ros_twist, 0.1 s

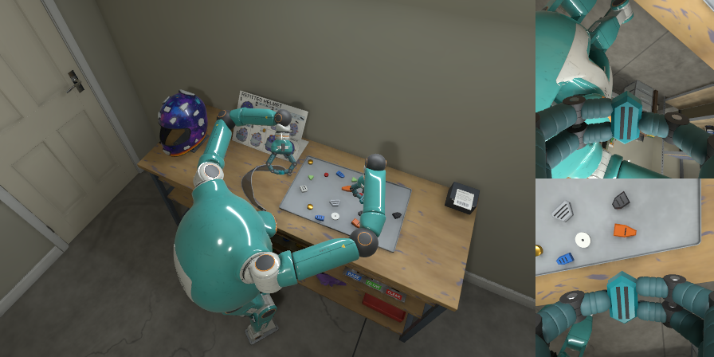R 561 -130 1059, 0 0 -100, 41 -91 0, 18, tips 0 -19 129, 12 16 130, -12 16 130. L 317 131 1125, -40 -54 -74, 88 -46 -14, 18, tips 0 19 129, 12 -17 130, -12 -16 130. Base. Camera -132 -617 2211, 28 55 -79, 86 -51 -5

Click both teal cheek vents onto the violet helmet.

right_twist: {linear: {x: 0.000, y: 0.000, z: 0.000}, angular: {x: 0.00, y: 0.00, z: 0.00}}
right_gripper: {position: 0.003}
right_thumb: {thumb_x: 0.000, thumb_y: 0.000, thumb_z: 0.000}
right_index: {index_x: 0.000, index_y: 0.000, index_z: 0.000}
right_middle: {middle_x: 0.000, middle_y: 0.000, middle_z: 0.000}
left_twist: {linear: {x: 0.000, y: 0.000, z: 0.000}, angular: {x: 0.00, y: 0.00, z: 0.00}}
left_gripper: {position: 0.003}
left_thumb: {thumb_x: 0.000, thumb_y: 0.000, thumb_z: 0.000}
left_index: {index_x: 0.000, index_y: 0.000, index_z: 0.000}
left_middle: {middle_x: 0.000, middle_y: 0.000, middle_z: 0.000}
cmd_vel: {linear: {x: -0.010, y: 0.027}, angular: {z: 0.01}}
